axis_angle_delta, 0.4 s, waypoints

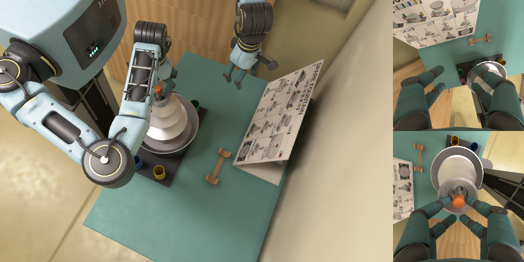R 270 14 374, -4 6 -100, -97 -26 2, 25, tips 19 -21 131, 19 20 131, -19 9 128, -19 -12 128. L 483 128 401, 1 0 -100, -26 -97 0, 50, tips 19 33 131, 19 -33 131, -19 -34 131, -19 33 131. Base. Camera 570 -400 1143, -16 38 -91, 91 42 1

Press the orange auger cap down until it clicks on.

right position: -0.1 0.0 1.1; gripper: 2.6; thumb: 0.0 -0.1 0.0; index: 0.0 0.1 0.0; middle: 0.0 1.1 0.2; ring: 0.0 -0.8 0.2
left position: 0.0 0.0 0.0; gripper: 5.0; thumb: 0.0 0.0 0.1; index: 0.0 0.0 0.1; middle: 0.0 0.0 0.0; ring: 0.0 0.1 0.0
base: 0.0 0.0 0.0
